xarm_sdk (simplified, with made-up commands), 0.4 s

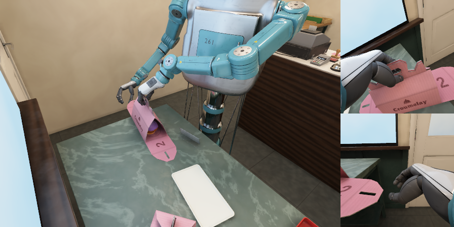R 246 -464 -5, 60 42 -68, 71 -67 21, 27, tips 15 26 124, 21 67 125, 4 68 125. L 366 -229 144, -12 -28 -95, -92 39 0, 0, tips 14 -39 123, 25 -50 124, 5 -53 125. Base. Camera 991 259 641, -71 -40 -58, -51 86 3
right.set_servo_cartesian([246.0, -463.6, -4.7, 162.8, -44.6, 58.9])
right.set_gripper_position(236)
right.move_thumb(14.8, 26.0, 124.0)
right.move_index(20.9, 67.4, 124.9)
right.move_middle(4.2, 67.9, 125.2)
left.set_servo_cartesian([366.3, -228.9, 143.6, 179.9, -17.9, -112.8])
left.set_gripper_position(0)
left.move_thumb(14.3, -38.5, 123.1)
left.move_index(25.4, -50.4, 124.2)
left.move_middle(4.7, -53.2, 125.1)
base.move(0.0, 0.0, 0.0)

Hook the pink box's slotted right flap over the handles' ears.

right.set_servo_cartesian([245.9, -463.6, -4.6, 162.8, -44.6, 58.9])
right.set_gripper_position(232)
right.move_thumb(14.6, 25.9, 123.9)
right.move_index(20.8, 67.4, 124.8)
right.move_middle(4.2, 67.7, 125.2)
left.set_servo_cartesian([366.3, -228.9, 143.9, 180.0, -18.0, -112.9])
left.move_thumb(17.9, -62.0, 112.8)
left.move_index(19.9, -35.6, 116.4)
left.move_middle(4.7, -44.2, 120.1)
base.move(-0.1, -0.2, 0.0)
